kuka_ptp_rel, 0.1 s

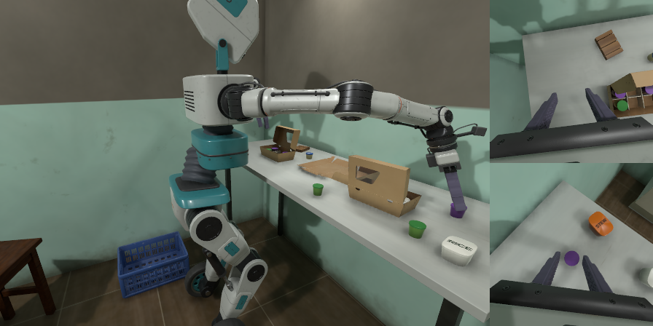R joints 96 57 -112 55 -97 66 -119, 582 -608 46, 20 -32 -92, -84 -54 0, 56. L joints 91 76 -80 113 85 -89 40, 456 377 139, 25 1 -97, 5 -100 0, 70. Torso joints 307. Base. Camera -257 -946 390, 38 87 -31, 91 -41 -1

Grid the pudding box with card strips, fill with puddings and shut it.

R: PTP_REL {A1 -0.20, A2 -0.25, A3 0.04, A4 -0.40, A5 0.12, A6 -0.12, A7 -0.12}
